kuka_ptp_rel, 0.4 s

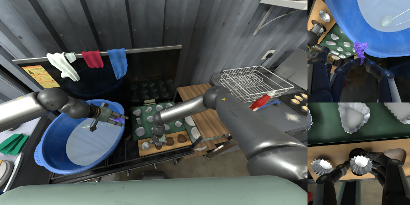R joints 76 10 -124 94 -54 -17 -107, 394 -42 734, 0 -1 -100, 17 -99 1, 46, tips 0 -30 143, 23 30 146, 0 34 146, -23 30 146. L joints 70 71 -77 134 -62 -22 20, 474 220 994, 42 -28 -86, 56 83 1, 0, tips 0 17 145, 23 -78 145, 0 1 146, -23 -78 145. Torso joints 797. Base. Head -2 50. Camera 131 -1 1520, 64 -2 -77, -3 -100 0

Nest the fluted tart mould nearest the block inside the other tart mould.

R: PTP_REL {A1 2.29, A2 0.81, A3 1.39, A4 3.43, A5 -2.30, A6 0.43, A7 2.24}
R: GRIP(30.0)
R: SET_thumb({thumb_x 0.0, thumb_y -1.4, thumb_z 1.7})
R: SET_index({index_x 0.0, index_y -2.0, index_z 0.0})
R: SET_middle({middle_x 0.0, middle_y -2.6, middle_z 0.0})
R: SET_ring({ring_x 0.0, ring_y -2.2, ring_z 0.3})
L: PTP_REL {A1 -0.01, A2 0.06, A3 0.00, A4 0.10, A5 0.02, A6 -0.04, A7 0.02}
